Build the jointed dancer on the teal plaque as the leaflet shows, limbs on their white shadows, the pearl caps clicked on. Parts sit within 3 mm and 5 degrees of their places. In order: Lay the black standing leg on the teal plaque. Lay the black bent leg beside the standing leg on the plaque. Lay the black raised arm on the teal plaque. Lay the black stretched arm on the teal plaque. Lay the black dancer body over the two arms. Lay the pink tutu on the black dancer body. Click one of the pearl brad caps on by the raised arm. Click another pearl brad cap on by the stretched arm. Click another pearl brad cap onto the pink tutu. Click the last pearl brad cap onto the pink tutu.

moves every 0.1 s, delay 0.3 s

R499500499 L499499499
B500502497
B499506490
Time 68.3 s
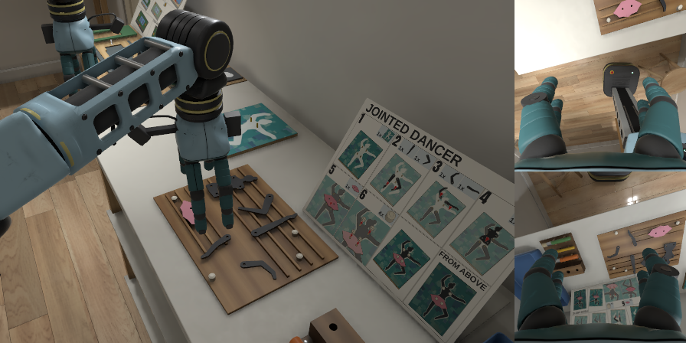C538 R483602368500600500471500596112t519434631i519566631m481566631r481434631e434561310 L417598441500600500529500404111t519566631i519434631m481434631r481566631e343546460

R499499499 B499512480
B498518469
B498523458
B497529449
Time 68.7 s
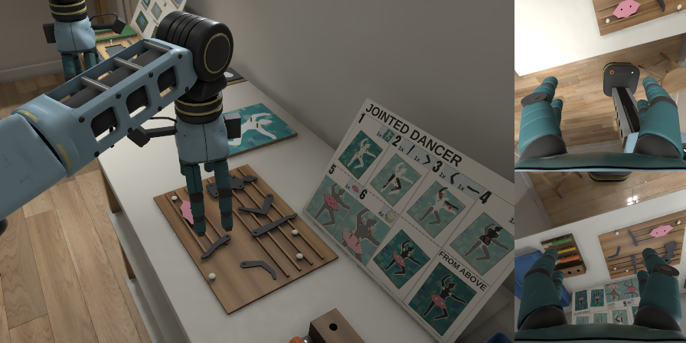C538 R483602367500600500473500596112t519434631i519566631m481566631r481434631e434561310 L419598440500600500527500404111t519566631i519434631m481434631r481566631e344546461

B497534441
L499500500 B497538434
B497541428
B497544423
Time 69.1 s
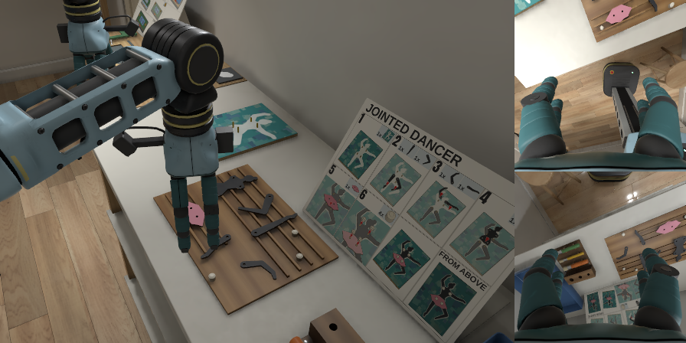C538 R480602358500600500485500599112t519434631i519566631m481566631r481434631e425561308 L426598440500600500515500401111t519566631i519434631m481434631r481566631e353546469

B498547419
B498548416
B497549415
B497548416
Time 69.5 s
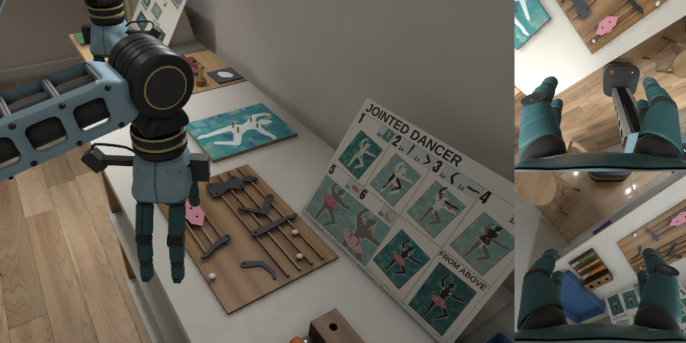C538 R473602346500600500506500600112t519434631i519566631m481566631r481434631e410561308 L437598437500600500494500400111t519566631i519434631m481434631r481566631e372546480

B497547418
B497545421
B497542426
B498539432
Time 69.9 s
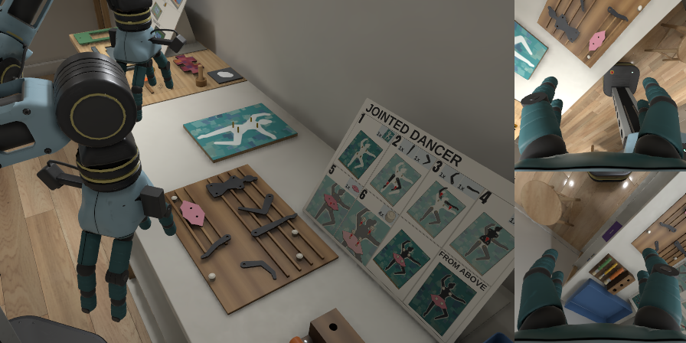C538 R463602334500600500530500595112t519434631i519566631m481566631r481434631e392561312 L450598431500600500470500405111t519566631i519434631m481434631r481566631e396546488

R498500499 B498535440
B498530447
B497525456
B498519466
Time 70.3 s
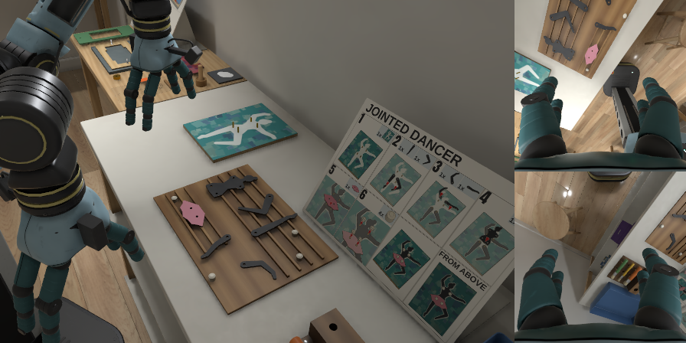C538 R451602325500600500549500587112t519434631i519566631m481566631r481434631e377561319 L459598423500600500451500413111t519566631i519434631m481434631r481566631e419546489

B498513477
B499507487
hold
hold
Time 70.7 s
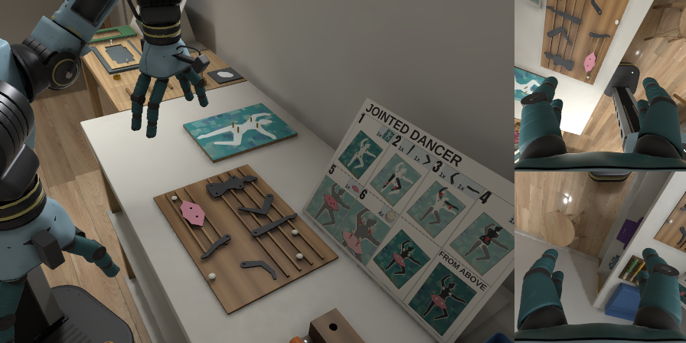C538 R444602321500600500559500581112t519434631i519566631m481566631r481434631e369561324 L463598417500600500441500419111t519566631i519434631m481434631r481566631e433546488

hold
hold
hold
hold
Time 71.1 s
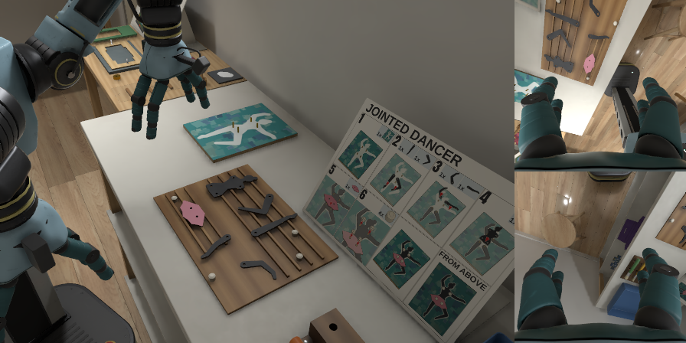C538 R443602321500600500560500580112t519434631i519566631m481566631r481434631e368561326 L463598416500600500440500420111t519566631i519434631m481434631r481566631e436546488

hold
hold
hold
hold
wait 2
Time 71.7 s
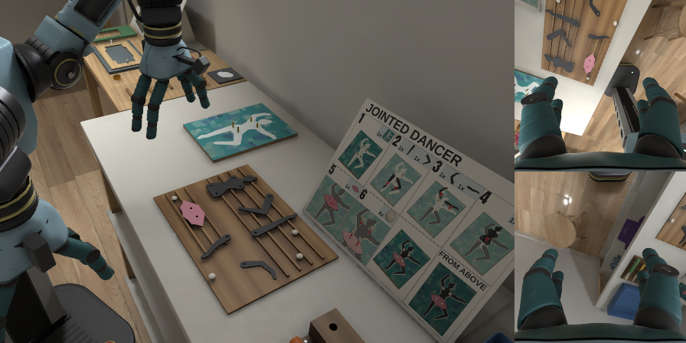C538 R443602321500600500560500580112t519434631i519566631m481566631r481434631e368561326 L463598417500600500440500420111t519566631i519434631m481434631r481566631e435546488

L499499501
L502498504499497500500
L508497510498493499500
L515495519497487498500e495505515
L523494530495481498500e492508522
L528495540493476499500e489512530
L532497549491471500500e488519536
L534503555489467501500e488526540
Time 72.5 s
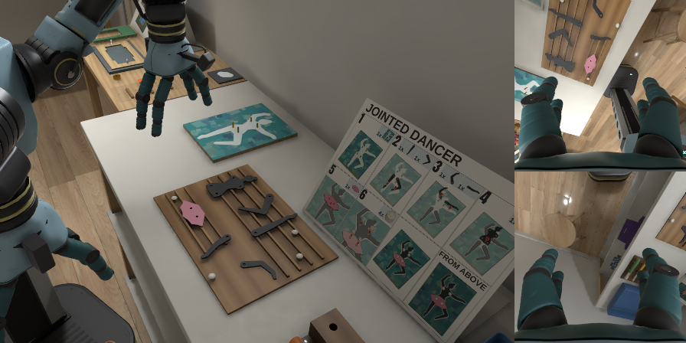C538 R443602321500600500560500580112t519434631i519566631m481566631r481434631e368561326 L466597419500600498444499417111t519566631i519434631m481434631r481566631e435547490

L534510559488463504500e489534541
L532520558487462507500e492542540
L527531553487463510500e496549536
L523542542487465513500e502557530
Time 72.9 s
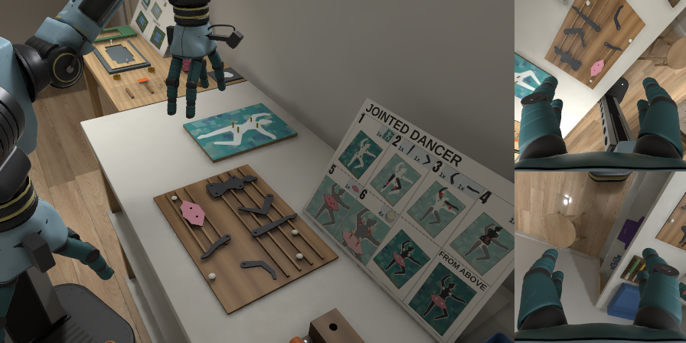C538 R443602321500600500560500580112t519434631i519566631m481566631r481434631e368561326 L475596432502599489469491405111t519566631i519434631m481434631r481566631e431553501

L518551526488468516500e509561521
L513558508490472518500e517561510
L508561489493478519500e525560499
L504559471497483518500e531555488
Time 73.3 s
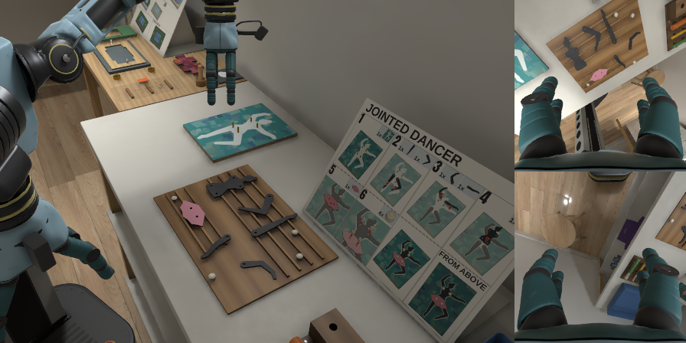C538 R443602321500600500560500580112t519434631i519566631m481566631r481434631e368561326 L484604449500597475509475404111t519566631i519434631m481434631r481566631e429567513

L499554455501488516500e537548477
Re502502501 L497546446505492512500e539537468
L494537442509495508500e540526462
Re502500501 L494528443512497504500e538512458
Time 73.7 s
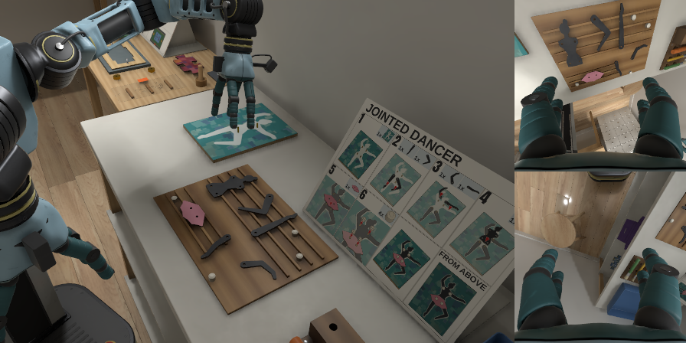C538 R443602321500600500560500580112t519434631i519566631m481566631r481434631e368561326 L488621449490592463540470413111t519566631i519434631m481434631r481566631e434585515

Re502500502 L495519446515498500500e536499455
Re501501502 L498512454516498496500e530489457
L500505463517497492500e524482460
L503501472517497490500e519478464
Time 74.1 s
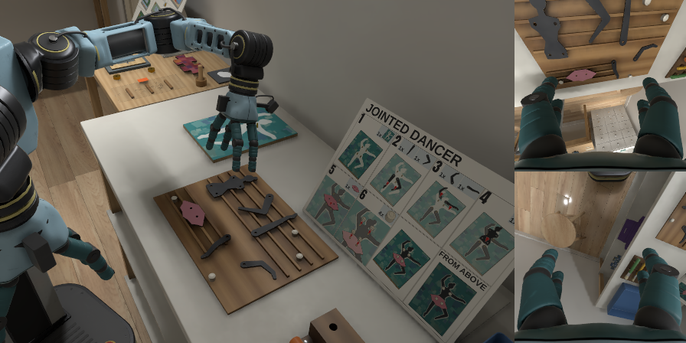C538 R443602321500600500560500580112t519434631i519566631m481566631r481434631e368560325 L487635433481593468549481415111t519566631i519434631m481434631r481566631e446595506

L506497481515496488500e514475469
L507495487513496488500e510476474
L507493492511496489500e506479481
L506494495508497492500e504483485
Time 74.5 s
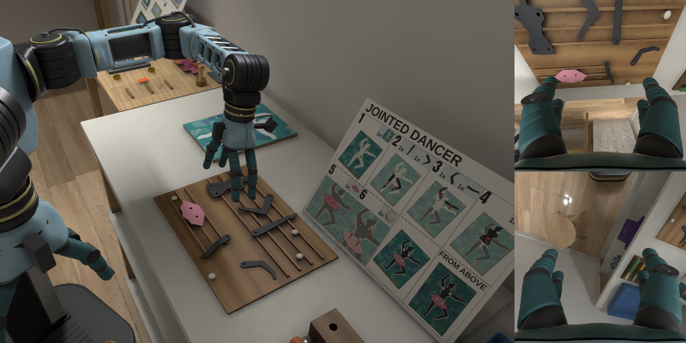C538 R443602321500600500560500580112t519434631i519566631m481566631r481434631e368560326 L488638420486598485551494414111t519566631i519434631m481434631r481566631e455591493

L504495498506498494500
hold
hold
hold
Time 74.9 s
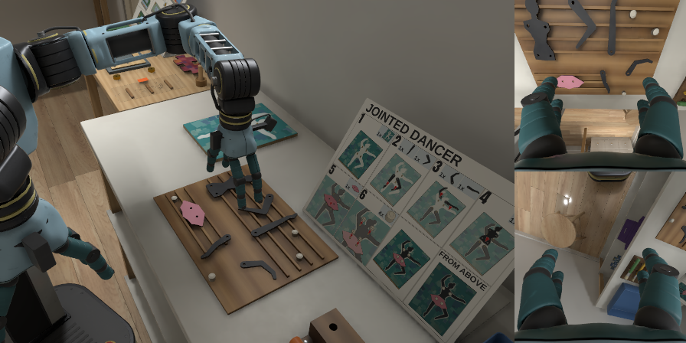C538 R443602321500600500560500580112t519434631i519566631m481566631r481434631e368560326 L491637417497600497554499416111t519566631i519434631m481434631r481566631e457585487

L498499500500500500500
hold
hold
hold
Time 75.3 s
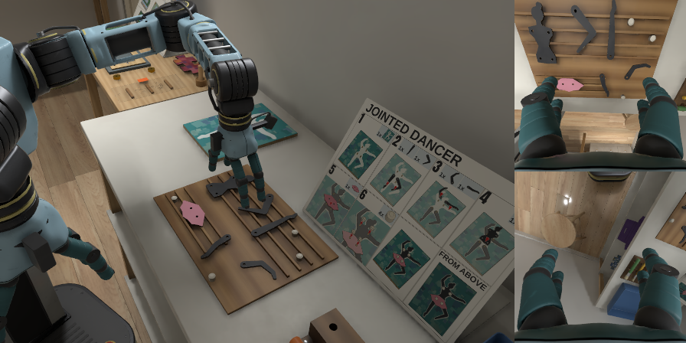C538 R443602321500600500560500580112t519434631i519566631m481566631r481434631e368560326 L491636417500600500555500416111t519566631i519434631m481434631r481566631e457583486

hold
L498499499
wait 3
L498499500t500499500i500501500m500501500r500499500
L499501500t500488500i500512500m500512500r500488500
L501504501t500488500r500488500
L506514501t500489500i500511500m500511500r500489500
L512523502t500489500i500511500m500511500r500489500
L521533504t500489497i500511499m500511499r500489499
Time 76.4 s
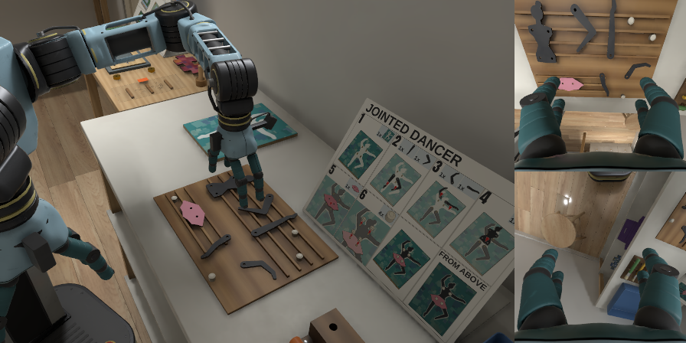C538 R443602321500600500560500580112t519434631i519566631m481566631r481434631e368560326 L491636417500600500555500416102t519559632i519440632m481440632r481560632e457583486

L528538505t500489492i500511495m500511495r500489495
L532540506500499499500t500485484i500512488m500512488r500488488
L532539506t500485484i500516483m500516483r500484483
L529537505t500489488i500514485m500514485r500486485
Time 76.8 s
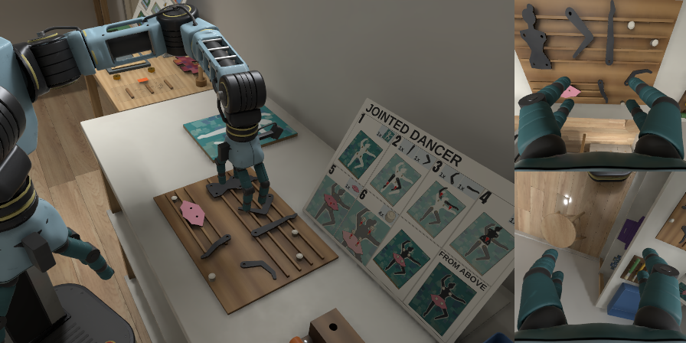C538 R443602321500600500560500580112t519434631i519566631m481566631r481434631e368560326 L496644417499600500555501416074t519544630i519454631m481454631r481546631e458585484

L523534504t500491492i500510488m500510488r500490488
L516532503t500492496i500508493m500508493r500492493
L509529502t500498498i500507496m500507496r500493496
L504523501t500497499i500502498m500502498r500498498
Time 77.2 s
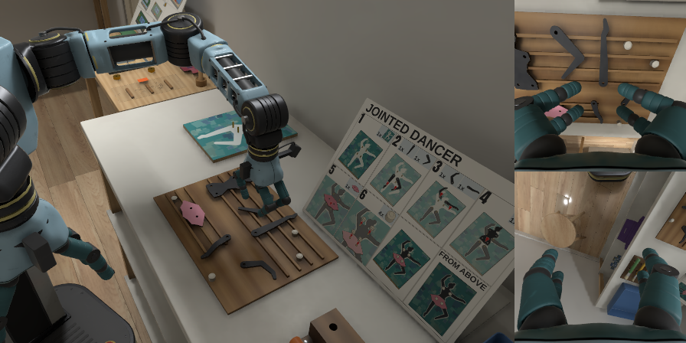C538 R443602321500600500560500580112t519434631i519566631m481566631r481434631e368560326 L505656419499600500555501417040t519527612i519471615m481471615r481529615e460589480

L501516501i500503499m500503499r500497499
L499510501i500503498m500503498r500497498
Lt500500501i500501500m500501500r500499500
Lt500500501i500501500m500501500r500499500
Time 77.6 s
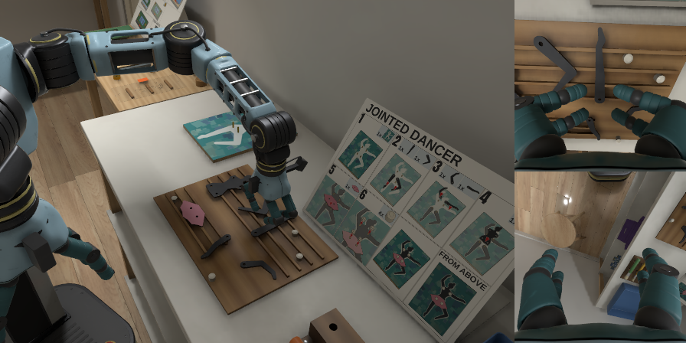C538 R443602321500600500560500580112t519434631i519566631m481566631r481434631e368560326 L509664420500600500555501417028t519522609i519477609m481477609r481523609e461592477

hold
Lt500500499
hold
hold
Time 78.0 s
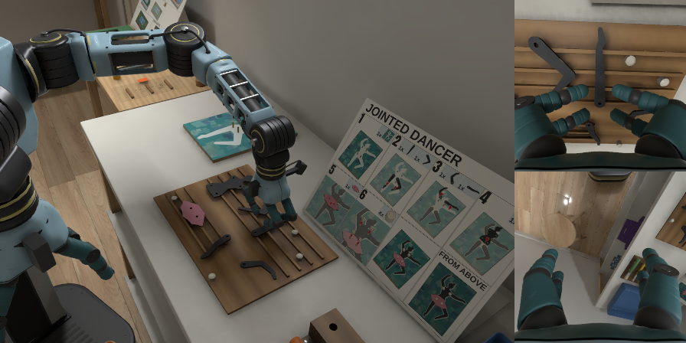C538 R443602321500600500560500580112t519434631i519566631m481566631r481434631e368560326 L509667420500600500555500417025t519521609i519479609m481479609r481521609e461593477

hold
L498500500
L498504500
L497508500
L497513500
L498516500
L498517500
L499516500
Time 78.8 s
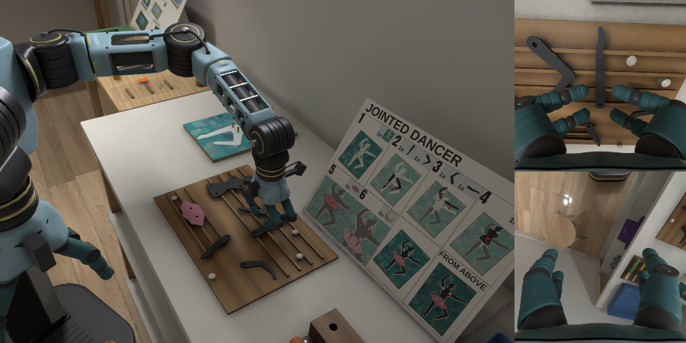C538 R443602321500600500560500580112t519434631i519566631m481566631r481434631e368560326 L509668420500600500555500417025t519521609i519479609m481479609r481521609e461593477

L498513499
L499510499
hold
hold
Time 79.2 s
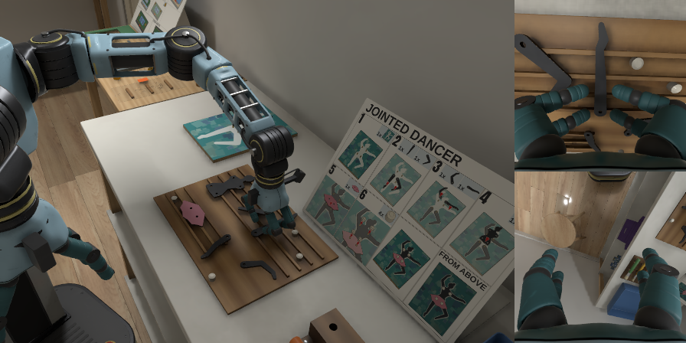C538 R443602321500600500560500580112t519434631i519566631m481566631r481434631e368560326 L509673420500600500555500417025t519521609i519479609m481479609r481521609e461595476

hold
hold
Lt500496500i500505500m500505500r500495500
hold
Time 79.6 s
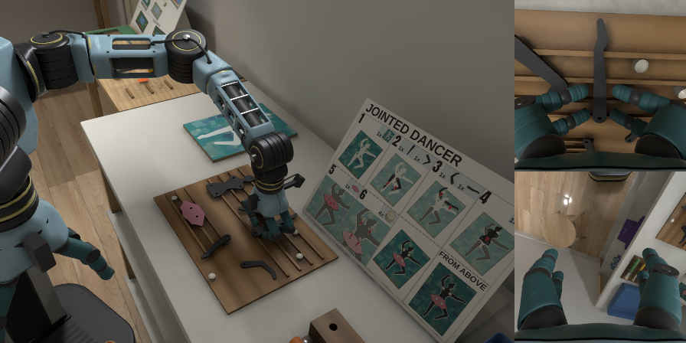C538 R443602321500600500560500580112t519434631i519566631m481566631r481434631e368560326 L509675420500600500555500417025t519521609i519479609m481479609r481521609e461596475

Lt500496500i500505500m500505500r500495500
Lt500496500i500505500m500505500r500495500
Lt500496500i500505500m500505500r500495500
L498499500t500496500i500505500m500500501r500500501
Lt500496500i500500501m500499500r500501500
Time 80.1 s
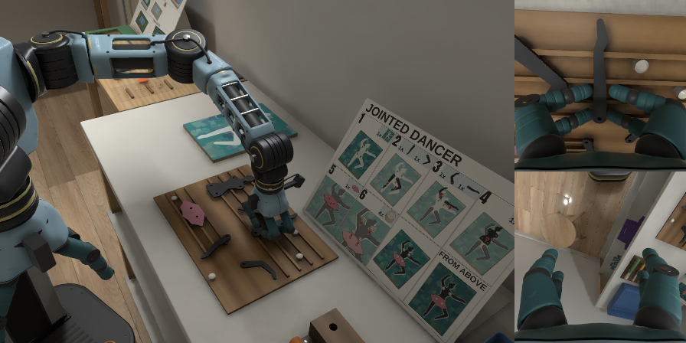C538 R443602321500600500560500580112t519434631i519566631m481566631r481434631e368560326 L509676420500600500555500417017t519517608i519484609m481484609r481516609e461596475

Lt500496501
Lt500500499i500502498m500503498r500496498
Lt500500499i500505497m500506497r500495497
hold
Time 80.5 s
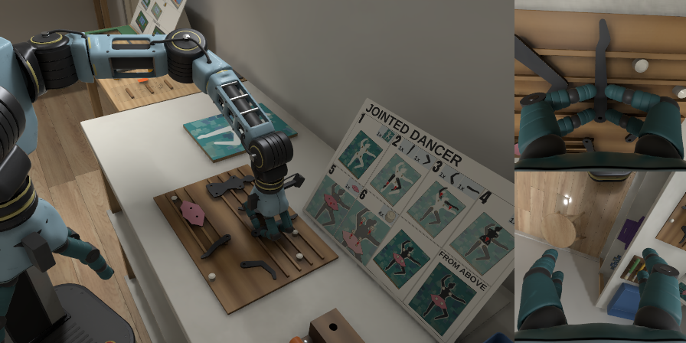C538 R443602321500600500560500580112t519434631i519566631m481566631r481434631e368560326 L509675420500600500555500417008t519512609i519488609m481486609r481514609e461596476

Lt500499499r500496498
Lt500498499i500504498m500505498r500495498
Li500505498
Lt500497498i500505497m500506497r500494497
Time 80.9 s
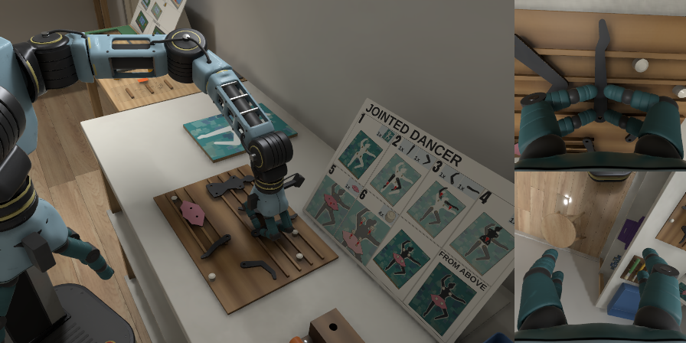C538 R443602321500600500560500580112t519434631i519566631m481566631r481434631e368560326 L508675420500600500555500417006t519512608i519489608m481487608r481513608e461596476

Li500506496r500493496
Lt500496498m500507496
L499500500
L499496500
L499490500
L498481501500499500500
Re501501501 L497472504500496500500e499488506
L495467512500488500500
L492466522500477500500
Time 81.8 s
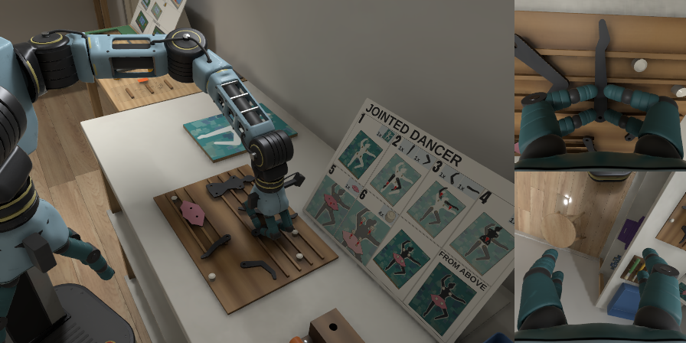C538 R443602321500600500560500580112t519434631i519566631m481566631r481434631e368560326 L509674420500600500555500417006t519512608i519489608m481488608r481513608e461596476

L488470538500463500500
L484476552500451500500
L480484565500441501500
L477491573500436501500
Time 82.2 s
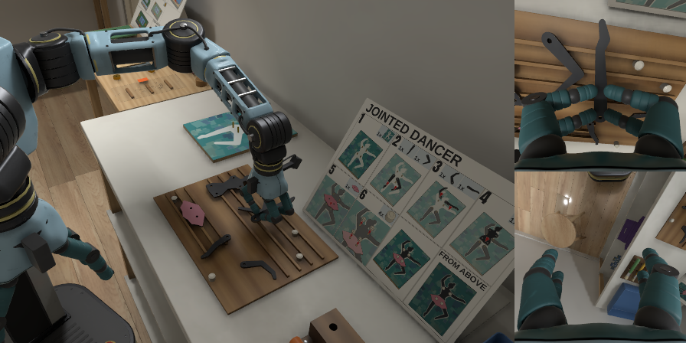C538 R443602321500600500560500580112t519434631i519566631m481566631r481434631e368560326 L507665424501600500566500425006t519512608i519489608m481488608r481513608e460592480

L475496578500434501500
L474499580500433501500
L474500582500433501500
L475500582501432501500e446517545
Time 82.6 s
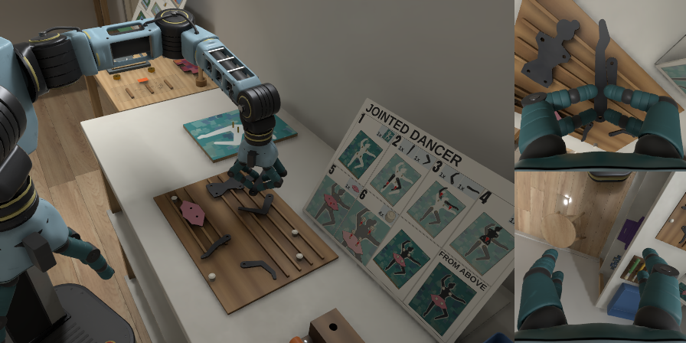C538 R443602321500600500560500580112t519434631i519566631m481566631r481434631e368560326 L502660443501600499597499475006t519512608i519489608m481488608r481513608e452592497

L475500582501432501500
L474500582501432501500
L474500581500432501500
L474500582500432501500e447514522
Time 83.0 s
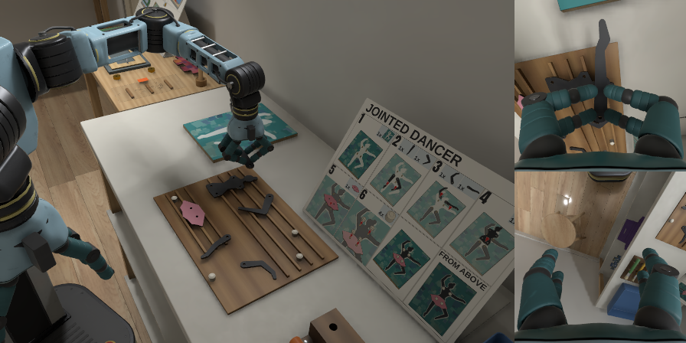C538 R443602321500600500560500580112t519434631i519566631m481566631r481434631e368560326 L494660467501600500590499544006t519512608i519489608m481488608r481513608e437596514

L474500582500432501500e449514517
L475501581501433501500e452512513
L476503575501435501500e459509509
L478505568501439501500e467506506
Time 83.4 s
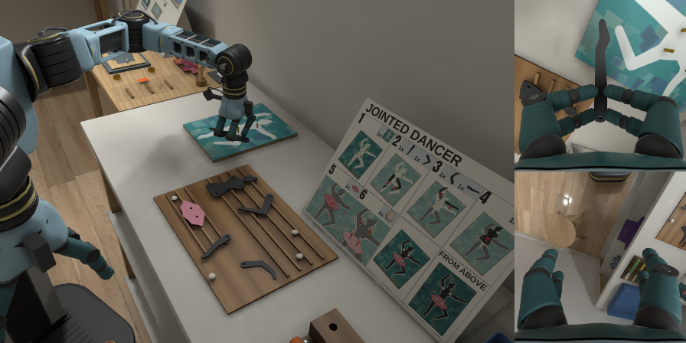C538 R443602321500600500560500580112t519434631i519566631m481566631r481434631e368560326 L487660492501600499540500592006t519512608i519489608m481488608r481513608e419601524

L482508554501449501500e476506503
L487510540501461501500
L491511524501475500500
L495512513501486500500
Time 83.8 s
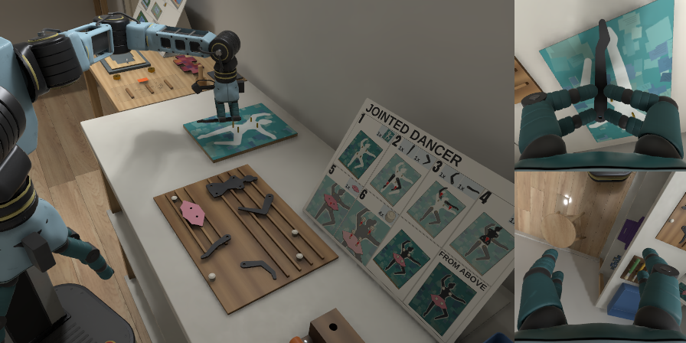C538 R443602321500600500560500580112t519434631i519566631m481566631r481434631e368561326 L480661514500600499474501596006t519512608i519489608m481488608r481513609e405605527

L497512506
L498511502
L498510501
L499509500
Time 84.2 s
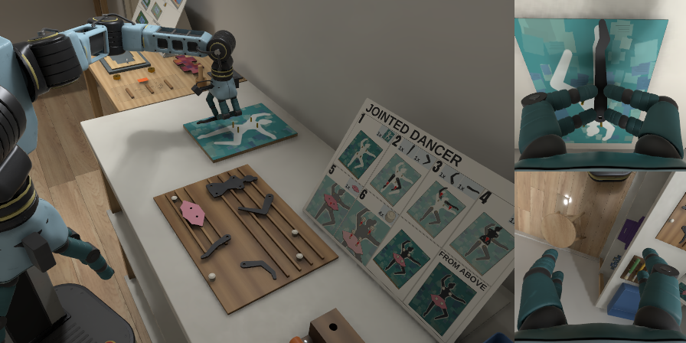C538 R443602321500600500560500580112t519434631i519566631m481566631r481434631e368560326 L478665522500600500448500585006t519512608i519489608m481488608r481513609e401606528

L499507500
L499505500
hold
hold
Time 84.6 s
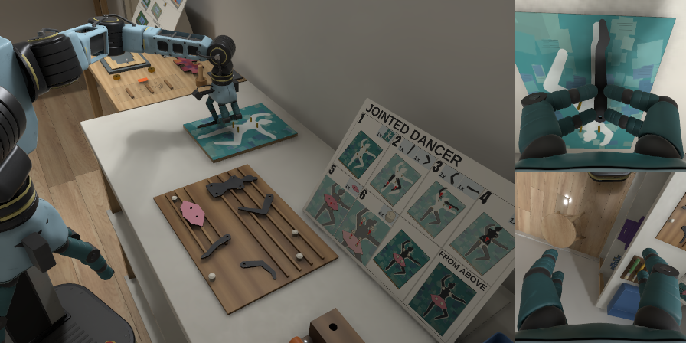C538 R443602321500600500560500580112t519434631i519566631m481566631r481434631e368560326 L477668522500600500447500585006t519512608i519489608m481488608r481513609e401606528

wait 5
L499499499
hold
hold
hold
hold
L499500499
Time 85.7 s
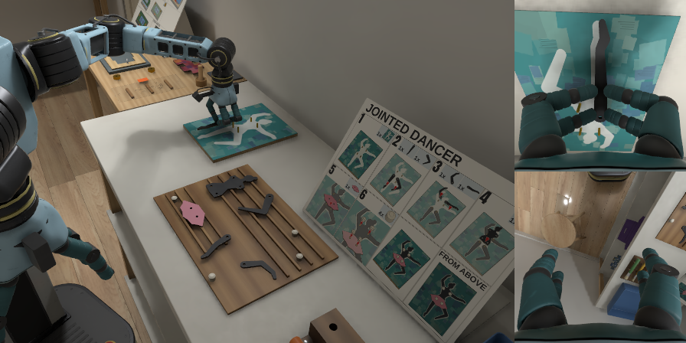C538 R443602321500600500560500580112t519434631i519566631m481566631r481434631e368560326 L478669522500600500447500585006t519512608i519489608m481488608r481513609e401606528

L499500498500499500500
L499500497
L499500497
L499502497
L499504498
L499506499
L499506500
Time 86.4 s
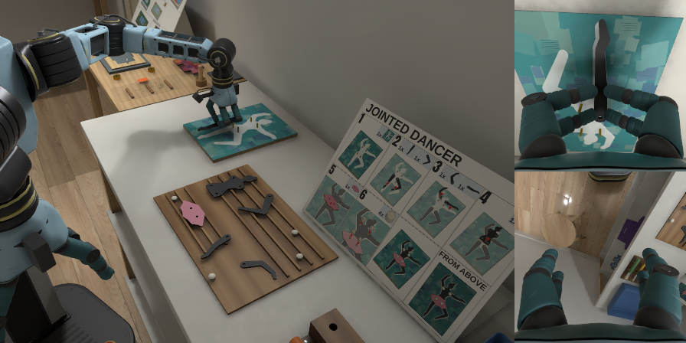C538 R443602321500600500560500580112t519434631i519566631m481566631r481434631e368560326 L478669521500600500446500584006t519512608i519489608m481488608r481513609e402606528

L499507500
L499508500e501505499
L499509500
L499508500499500500500
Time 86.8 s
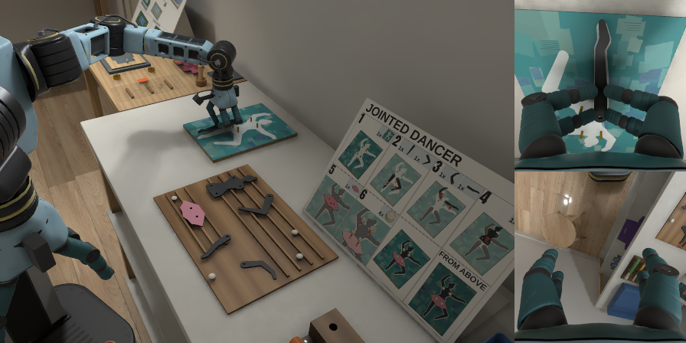C538 R443602321500600500560500580112t519434631i519566631m481566631r481434631e368560326 L478671521500600500446500584006t519511608i519489608m481488608r481513608e402606527

L498506500
L498506500
hold
hold
